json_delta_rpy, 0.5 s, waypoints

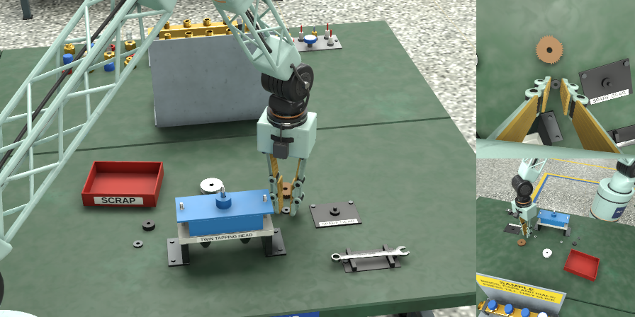R 89 -818 25, 0 0 -100, -89 -46 0, 23. Base. Camera -879 233 1137, 60 -56 -57, -69 -72 -3

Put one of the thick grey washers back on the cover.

{"arm": {"position": {"x": 0.0, "y": 0.0, "z": 6.0}, "grip": 0.00}, "base": {"forward": -0.1, "left": -0.1, "turn_left": 0.0}}
